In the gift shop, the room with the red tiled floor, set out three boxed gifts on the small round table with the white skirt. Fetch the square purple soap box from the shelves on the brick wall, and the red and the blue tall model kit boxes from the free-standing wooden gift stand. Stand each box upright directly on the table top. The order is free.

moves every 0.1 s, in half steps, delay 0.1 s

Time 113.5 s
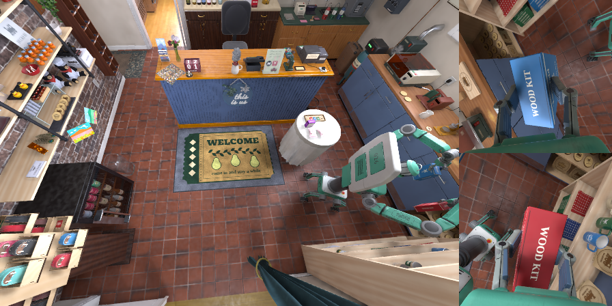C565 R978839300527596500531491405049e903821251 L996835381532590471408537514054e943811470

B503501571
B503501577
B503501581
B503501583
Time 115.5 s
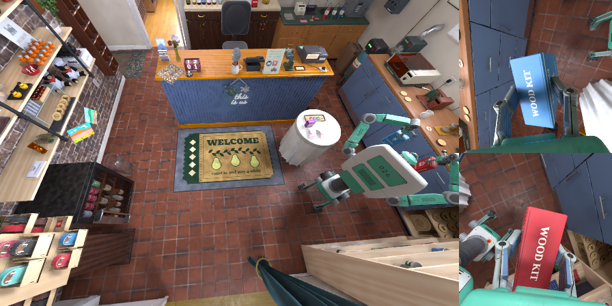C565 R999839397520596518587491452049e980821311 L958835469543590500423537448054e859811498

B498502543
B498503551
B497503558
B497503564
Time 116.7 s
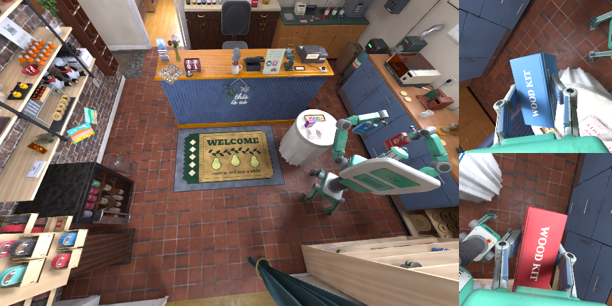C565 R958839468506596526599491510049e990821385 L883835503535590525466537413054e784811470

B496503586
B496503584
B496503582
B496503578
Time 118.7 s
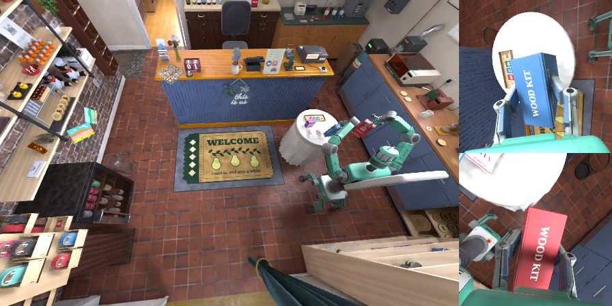C565 R886838501490596525575491565049e959821450 L805835491516590540520536409054e741811409

R506496500500470500500 L569534586494504500500
R506498500500472500500 L568530584496504498500
R503494494500472500500 L565530581496504498500
R503494494500470500500 L565530581497504500500
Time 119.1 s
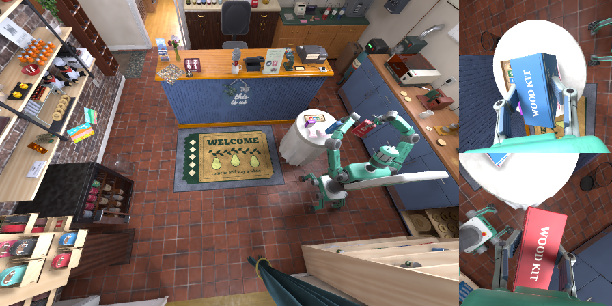C565 R887839501486596523562491578049e960822451 L817842506518592535518532407054e753813421

R503494497500470500500 L564532583497502500500
R503496497500472500500 L564530580497502500500
R502494496500472500500 L561528580497504500500
R503494497500474500500 L557528575497504500500
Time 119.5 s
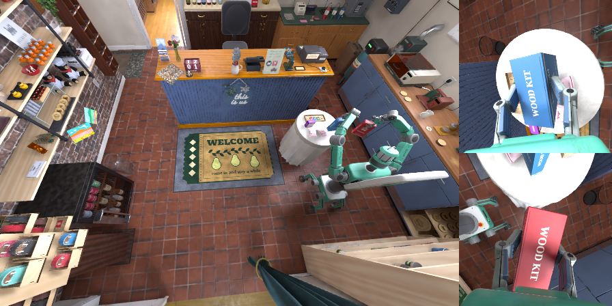C565 R887839501481596519542491590049e962825452 L832850526519593531515529405054e778822439

R503494497500472500500 L539538549
R502496496500472500500 L516548518500500500500
R497494494500472500500 L496542498
R497494494500472500500 L492532494
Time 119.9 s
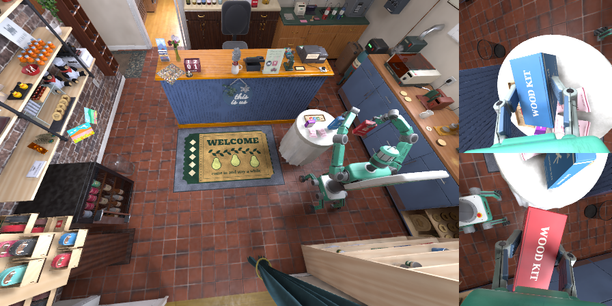C565 R888839501477596514524491597049e962827453 L837859532519593530514528405054e785829444

R499494496500470500500 L495520494
R502494496500470500500 L499514496500500500526
R502494496500480500500 L499506496
hold
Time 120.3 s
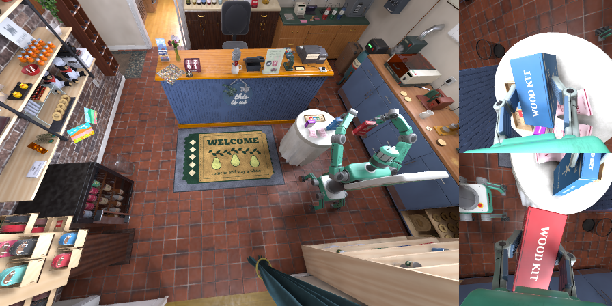C565 R888838501475596510505491599049e962828454 L837862532519593531514528405054e782829444

hold
hold
R499496499
hold
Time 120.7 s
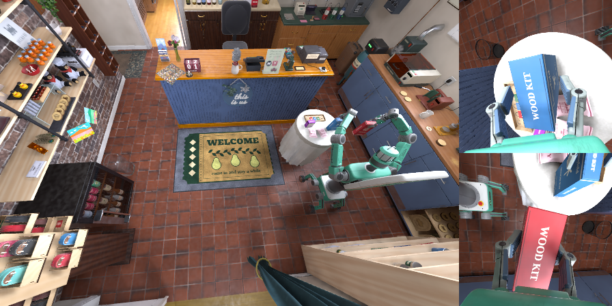C565 R889839501475596510505491600049e962829454 L837863532519593530514528405080e783830445

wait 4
R496494496 L496496496
hold
hold
R499494496
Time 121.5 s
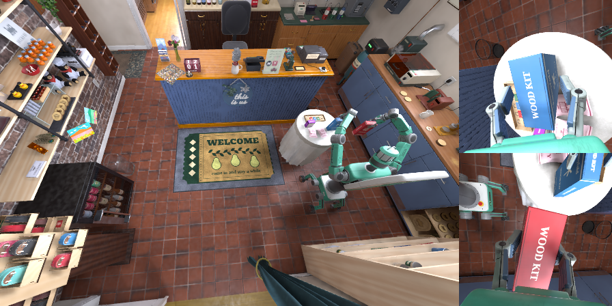C565 R888839501475596510505491600049e962829454 L837863532519593530514528405080e782830444

hold
L499496496
L495472491
L492442485
L484424479
R496496496 L479430473
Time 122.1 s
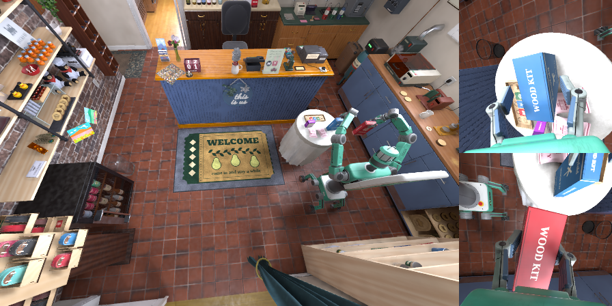C565 R888839501475596510505491600049e962828454 L836856531519593530514528405080e784827443

R464508502500496500500 L461442465
R426522510500494500500 L443450455
R399530513501492499500 L424458442e421466461
R393530513501492499500 L411466435e410468452
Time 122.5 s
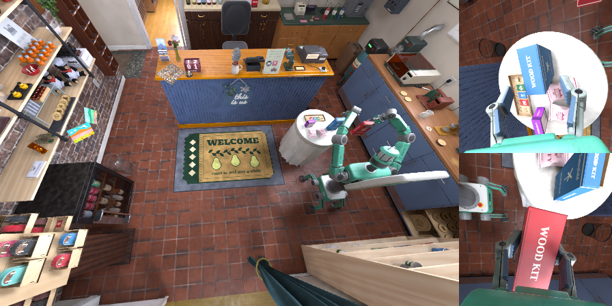C565 R879842502475596509502492600049e953829458 L827845524519593530514528405080e772820436

R397530512500492500500 L409470432
R399532513500492500500 L411472432
R400532515501492501500 L414474435
R399532513501492501500 L413472433
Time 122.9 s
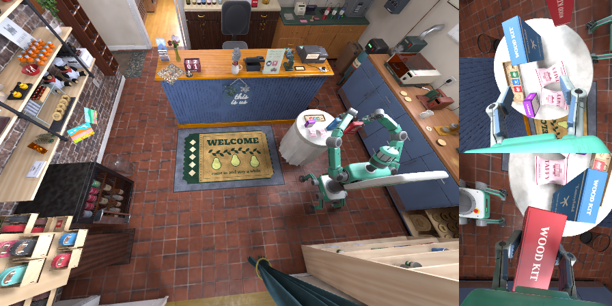C565 R858850506475597507496492600049e936831462 L809839510519593531514528405080e753815424

R399532513501492501500 L411472432
R403534512500492500500 L414472435
R434540508 L443482455
R473548503 L478490479
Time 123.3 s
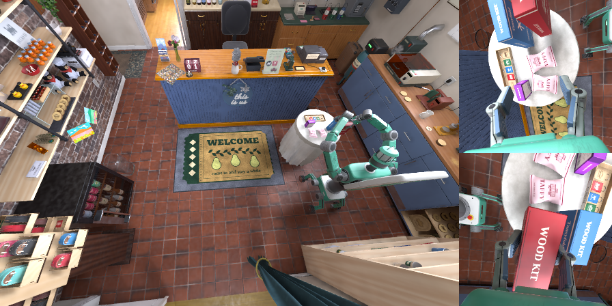C565 R837857509474596505490492599049e918835463 L791834497520593531514528405080e738816413

R503544500501500501500
R511532501
R506518497
R503512497500500500522
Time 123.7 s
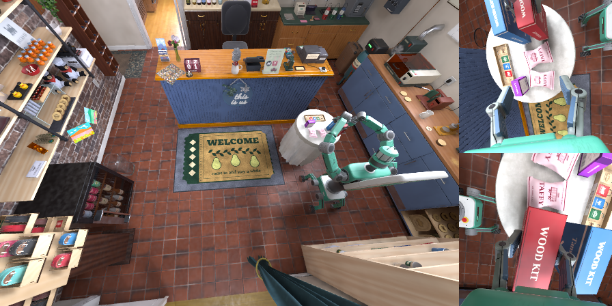C565 R836866509473596506490491599049e921838466 L790834496519593530514528405080e739816413

R500512497
hold
hold
hold
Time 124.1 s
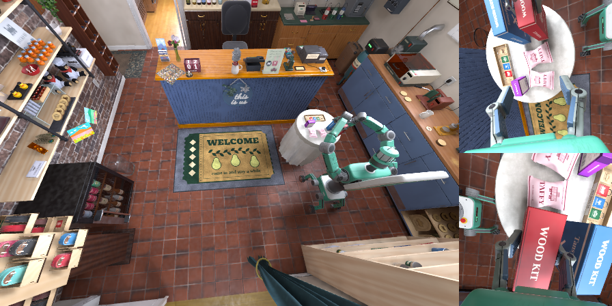C565 R836867509473596506490491599060e921839466 L790834496519593530514528405080e739816413

R503498497
hold
hold
hold
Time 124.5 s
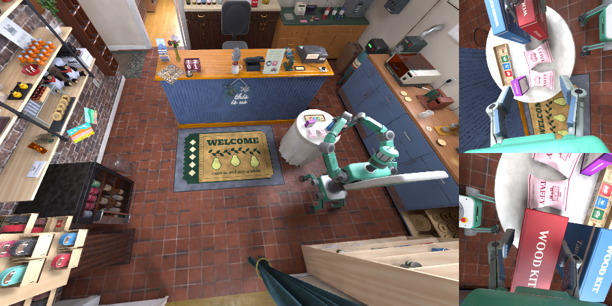C565 R836868509474596506490491599071e921839466 L790834496519593530514528405080e739816413

L501496499
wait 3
L504496499
R506498500 L507496499
R507498499 L507498499
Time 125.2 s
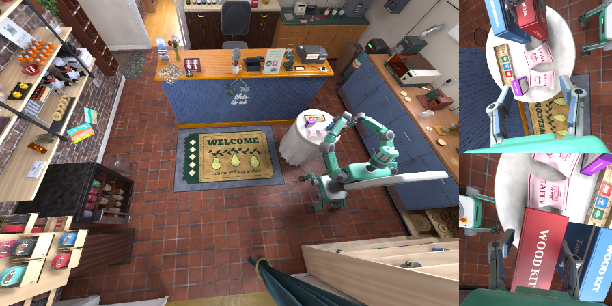C565 R836868509474596506490491599071e921839466 L790834496519593530514528405080e739816413

hold
hold
hold
R506468497
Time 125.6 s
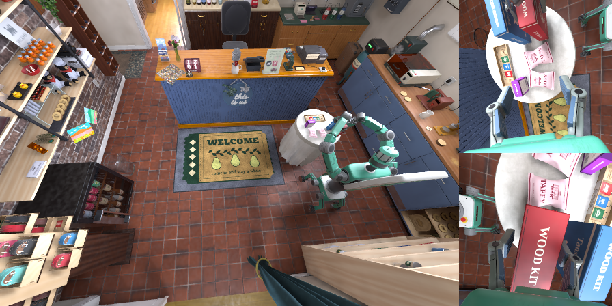C565 R836868509474596506490491599071e922839466 L790834497519593530514528405080e739816413

R510440496
R515426492
R519430488
R526432482
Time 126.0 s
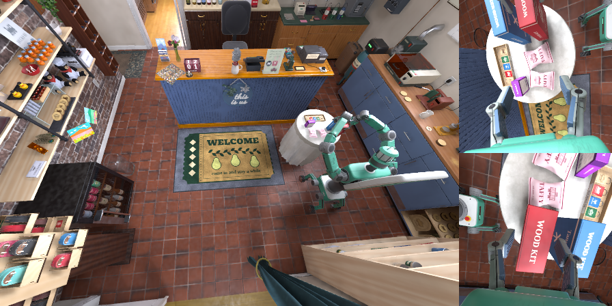C565 R839856508474596506490491599071e920833463 L790834497519593530514528405080e739816413

R534434472
R545436460
R552438450
R557438443
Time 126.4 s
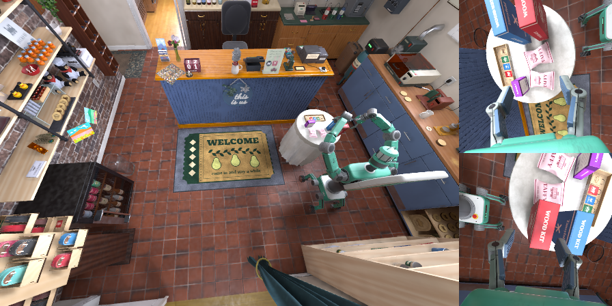C565 R847843501474596506490491599071e928827460 L790834497519593530514528405080e739816413

R554444446
R536464465
R513486485
hold
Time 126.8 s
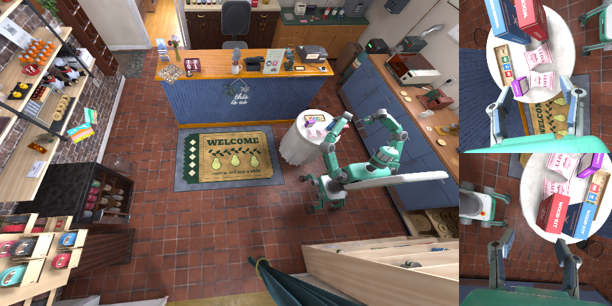C565 R854835494473596506490491599071e935823457 L791834496519593530514528405080e739816413

R500498500
hold
hold
hold
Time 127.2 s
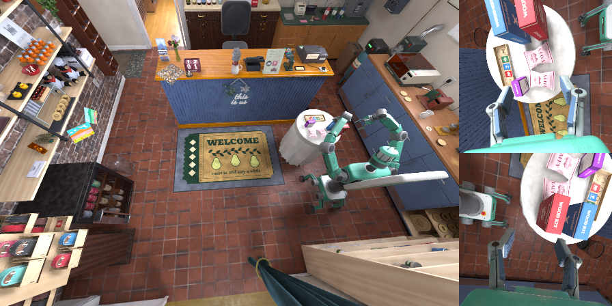C565 R854835494474596506490491599071e935823457 L790834497519593530514528405080e739816413

hold
R503498497 L503496497
hold
hold
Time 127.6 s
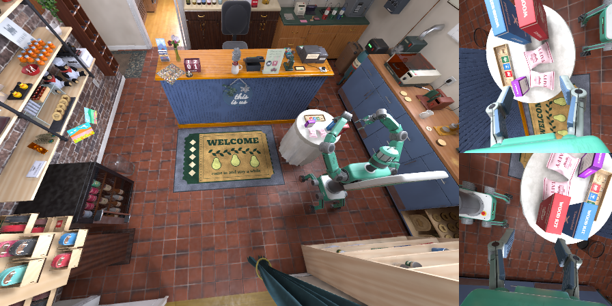C565 R854836494474596506490491599071e935823457 L790834497519593530514528405080e739816413

hold
hold
hold
hold
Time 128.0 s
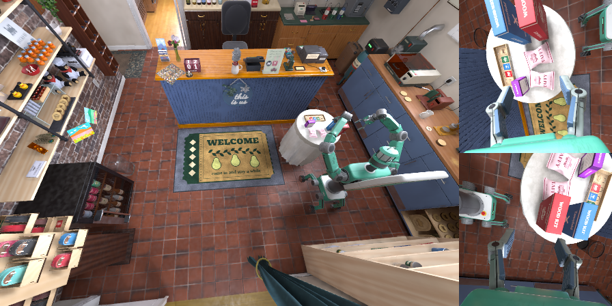C565 R854836494474596506490491599071e935823457 L790834496519593530514528405080e739816413

done
